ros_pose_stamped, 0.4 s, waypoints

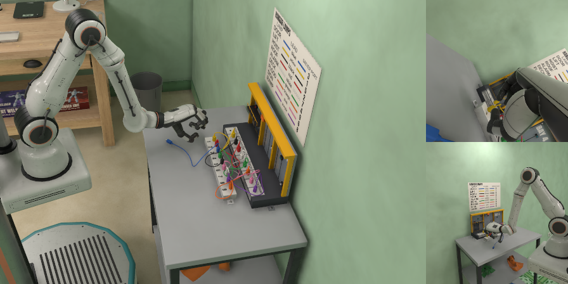R 659 -10 869, 59 -34 -73, 81 30 51, 10, tips 24 44 155, 25 89 156, 9 62 106, -14 57 94, -30 56 84. Base. Camera 19 -1265 2033, 37 66 -65, 89 -45 4
pose: {position: {x: 0.6592, y: -0.0100, z: 0.8688}, orientation: {x: 0.590, y: 0.719, z: 0.059, w: 0.362}}
gripper: {position: 0.0102}
thumb: {thumb_x: 0.0245, thumb_y: 0.0438, thumb_z: 0.1548}
index: {index_x: 0.0247, index_y: 0.0890, index_z: 0.1564}
middle: {middle_x: 0.0086, middle_y: 0.0615, middle_z: 0.1056}
ring: {ring_x: -0.0140, ring_y: 0.0573, ring_z: 0.0937}
little: {little_x: -0.0301, little_y: 0.0556, little_z: 0.0845}
base: {forward: 0.0000, left: 0.0000, turn_left: 0.000}

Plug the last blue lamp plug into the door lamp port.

pose: {position: {x: 0.6306, y: 0.0050, z: 0.8592}, orientation: {x: 0.598, y: 0.751, z: 0.215, w: 0.178}}
gripper: {position: 0.0103}
thumb: {thumb_x: 0.0243, thumb_y: 0.0440, thumb_z: 0.1542}
index: {index_x: 0.0243, index_y: 0.0893, index_z: 0.1568}
middle: {middle_x: 0.0084, middle_y: 0.0615, middle_z: 0.1055}
ring: {ring_x: -0.0142, ring_y: 0.0575, ring_z: 0.0933}
little: {little_x: -0.0292, little_y: 0.0561, little_z: 0.0846}
base: {forward: 0.0000, left: -0.0001, turn_left: 0.000}
